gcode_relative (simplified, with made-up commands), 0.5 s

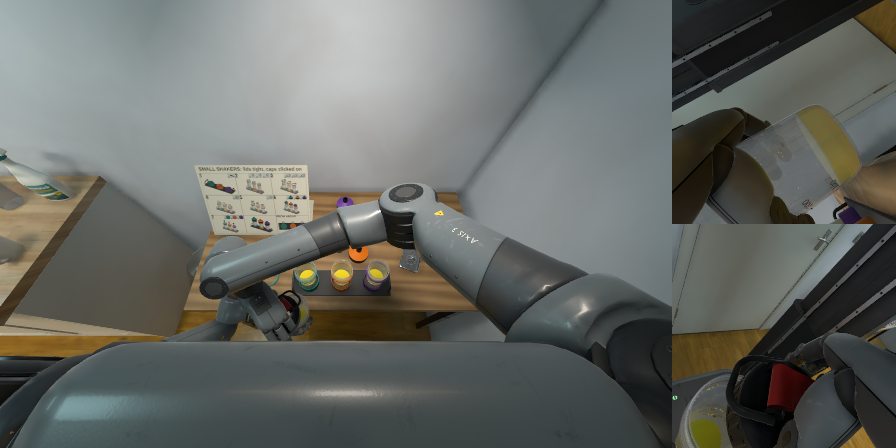R 223 142 1045, 0 1 -100, -81 -58 0, 93, tips 16 -10 122, 28 99 125, 6 99 125, -17 94 121. L 257 106 879, 46 -86 -24, 89 45 7, 51, tips 20 -9 122, 27 -81 124, 6 -72 127, -15 -77 120. Base. Head 0 58. Camera 119 1 1656, 53 0 -85, 0 -100 0

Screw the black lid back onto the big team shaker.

T1 G91 G1 X11.7 Y-13.1 Z-6.5 A-0.1 B0.1 C0.2 S77.5
T2 G91 G1 X0.0 Y0.0 Z0.0 A0.0 B0.0 C0.0 S36.0
